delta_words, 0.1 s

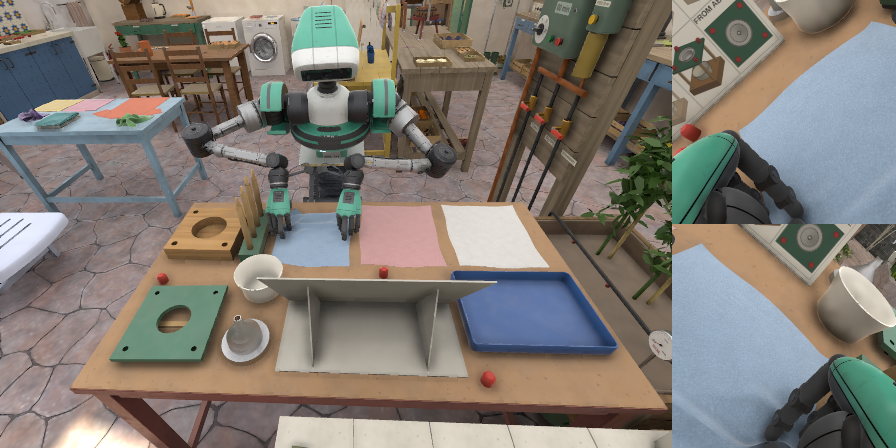R -186 681 815, 2 100 -1, 2 -1 -100, 19, tips 16 32 123, 21 46 124, 4 85 125, -12 61 122, -28 90 109. L 1 681 800, -3 100 -1, 18 1 98, 18, tips 16 -31 123, 21 -45 124, 4 -84 125, -12 -59 122, -28 -61 109. Base. Camera 696, -2 63 77, 100 3 0

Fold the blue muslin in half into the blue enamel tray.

R left 1 up 3 away 1 tipaway 0 close 3t500501500i500499500m500497500r500499499l500500500 L up 2 away 2 tipaway 1 close 4t500500500i500500500m500506500r500501500l500501500 B500500500
